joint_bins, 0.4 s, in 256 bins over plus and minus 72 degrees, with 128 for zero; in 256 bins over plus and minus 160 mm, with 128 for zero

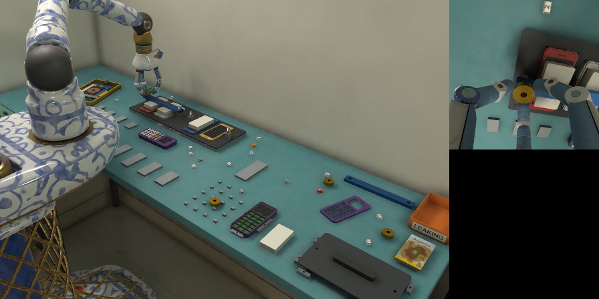R joints -57 66 -54 84 57 61 100, 548 226 867, -1 -1 -100, -34 -94 1, 30, tips 0 -24 146, 20 11 146, -19 10 146. Torso joints 581. Base. Camera -449 -952 1516, 67 54 -51, 63 -77 2

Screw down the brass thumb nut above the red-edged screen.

135 120 142 129 114 119 46 64 128 127 128 129 128 128 126 129 129 128 128 128 128
